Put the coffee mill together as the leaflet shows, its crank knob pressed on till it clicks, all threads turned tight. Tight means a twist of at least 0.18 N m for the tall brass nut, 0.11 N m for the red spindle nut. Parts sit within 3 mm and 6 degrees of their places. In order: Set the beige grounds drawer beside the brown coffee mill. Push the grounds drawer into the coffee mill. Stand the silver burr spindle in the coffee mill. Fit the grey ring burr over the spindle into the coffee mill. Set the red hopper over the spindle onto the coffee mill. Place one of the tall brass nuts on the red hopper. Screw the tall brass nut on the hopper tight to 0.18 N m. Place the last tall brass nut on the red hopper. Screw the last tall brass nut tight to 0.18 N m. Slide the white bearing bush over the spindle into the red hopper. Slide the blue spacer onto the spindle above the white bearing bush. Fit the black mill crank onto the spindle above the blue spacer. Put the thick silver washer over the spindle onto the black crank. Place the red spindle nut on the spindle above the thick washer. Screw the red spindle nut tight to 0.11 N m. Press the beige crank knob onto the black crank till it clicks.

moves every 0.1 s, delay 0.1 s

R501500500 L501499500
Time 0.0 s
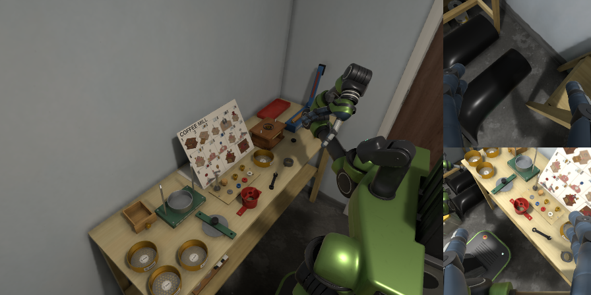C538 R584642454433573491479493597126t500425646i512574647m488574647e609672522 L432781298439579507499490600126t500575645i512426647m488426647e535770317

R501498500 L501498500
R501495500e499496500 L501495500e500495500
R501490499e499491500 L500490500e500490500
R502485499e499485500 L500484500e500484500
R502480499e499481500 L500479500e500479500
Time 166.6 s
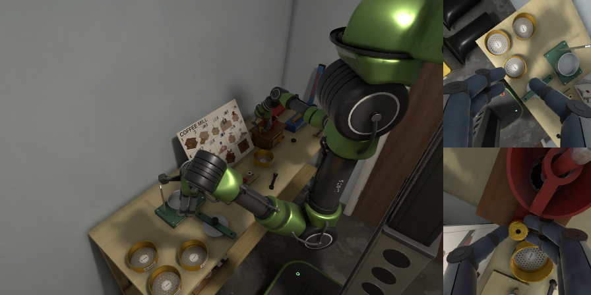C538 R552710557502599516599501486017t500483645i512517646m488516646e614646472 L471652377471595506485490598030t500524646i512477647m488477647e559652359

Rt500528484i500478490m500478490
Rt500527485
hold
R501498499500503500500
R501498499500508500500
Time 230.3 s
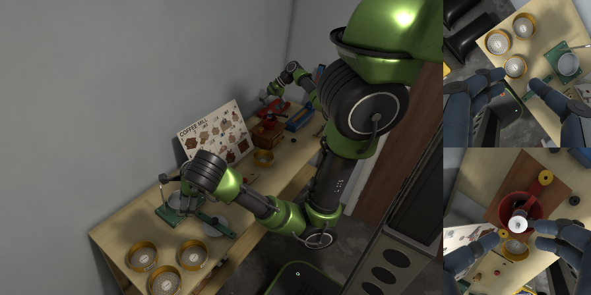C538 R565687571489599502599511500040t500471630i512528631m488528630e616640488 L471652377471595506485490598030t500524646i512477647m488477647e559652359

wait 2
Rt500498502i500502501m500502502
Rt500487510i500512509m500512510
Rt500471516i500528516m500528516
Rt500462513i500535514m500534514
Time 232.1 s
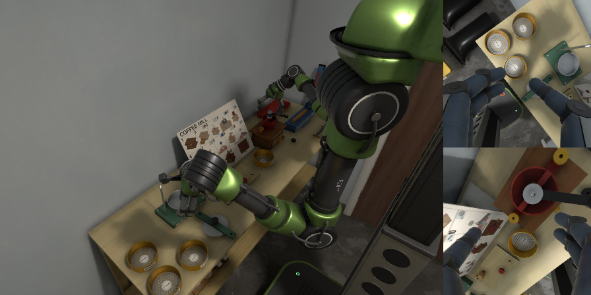C538 R559685557482598513598518503092t500446646i512554647m488555647e619646475 L471652377471595505485490598030t500524646i512477647m488477647e559652359

R477519443508498506500t500511500i500489500m500489500
R477522445505498504500t500512500i500489500m500489500
R477524446502498503500t500512500i500488500m500489500
R478525447499499503500t500512500i500488500m500488500
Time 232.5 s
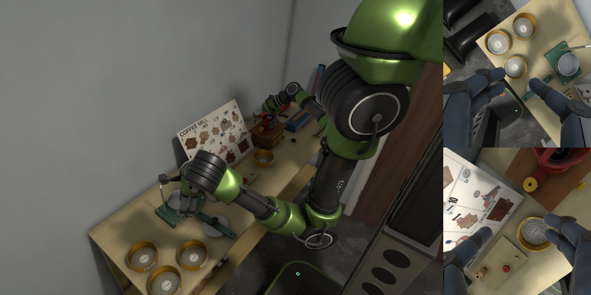C538 R550692538476595522597523506065t500459646i512541647m488542647e625651455 L471652377471595506485490598030t500524646i512477647m488477647e559652359

R478526447498498502500t500512500i500488500m500488500
R479526447497498500500t500505500i500495500m500489500
R478527447496498498500t500505500i500494500m500494500
R478529449495499496500t500503499i500498499m500498499
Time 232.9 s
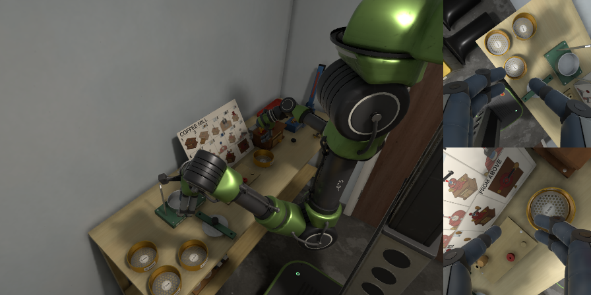C538 R542701519475595519597524508042t500471646i512530647m488529647e629652446 L471652377471595506485490598030t500524646i512477647m488477647e559652359

R478530450494499493500t500508498i500493499m500496499
R478531451493499491500t500501500i500498500m500498500
R478531451492498489500
R479531453491498488500t500497501
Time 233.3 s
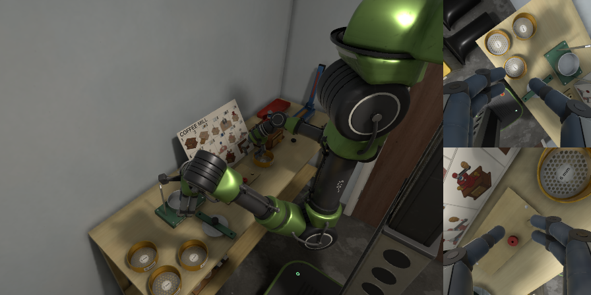C538 R533713501484598512598516507033t500475645i512525646m488526647e630652445 L471652377471595506485490598030t500524646i512477647m488477647e559652359

R481529457491499488500
R485523466493499490500
R489516476495499492500
R495509487
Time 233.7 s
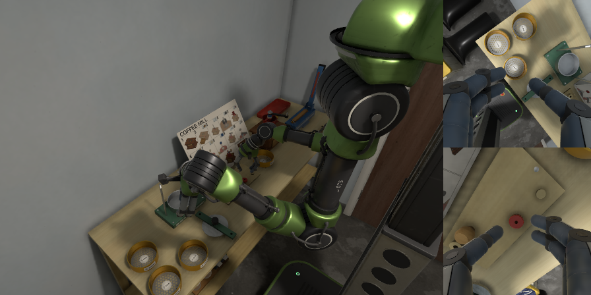C538 R527723487497600502600502508036t500473646i512526647m488526647e622652448 L471652377471595506485490598030t500524646i512477647m488477647e559652359

R498503494
hold
hold
hold
hold
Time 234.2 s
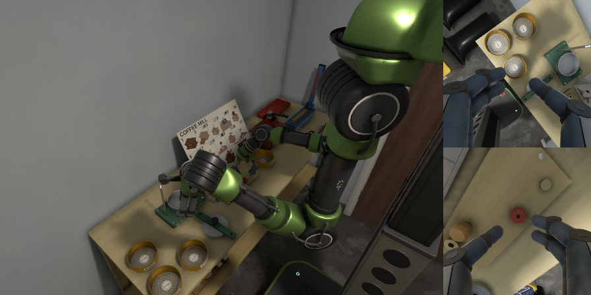C538 R526724485500600500600500508036t500473646i512526647m488526647e620651449 L471652377471595506485490598030t500524646i512477647m488477647e559652359

hold
R502500500
R502500501
hold
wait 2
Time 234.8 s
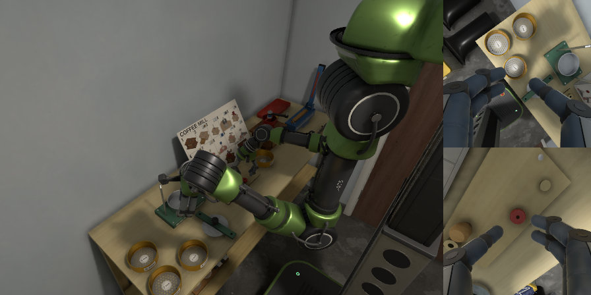C538 R526724485500600500600500508036t500473646i512526647m488526647e620651449 L471652377471595506485490598030t500524646i512477647m488477647e559652359

R501506500
R501513500
R501521500
R500524500
